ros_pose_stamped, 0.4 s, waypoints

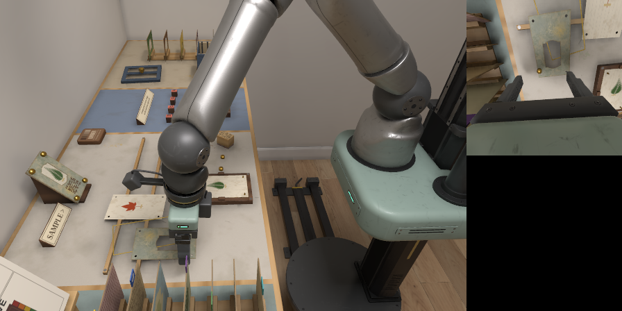R 515 244 54, 7 -3 -100, 0 -100 3, 86. Base. Camera 445 642 574, -4 -78 -63, -100 4 1
pose: {position: {x: 0.5146, y: 0.2439, z: 0.0538}, orientation: {x: 0.999, y: -0.001, z: 0.035, w: 0.016}}
gripper: {position: 0.0858}
base: {forward: 0.0000, left: 0.0000, turn_left: 0.000}

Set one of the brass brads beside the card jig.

pose: {position: {x: 0.5170, y: 0.2538, z: 0.0438}, orientation: {x: 0.999, y: -0.001, z: 0.036, w: 0.014}}
base: {forward: 0.0000, left: 0.0005, turn_left: 0.000}
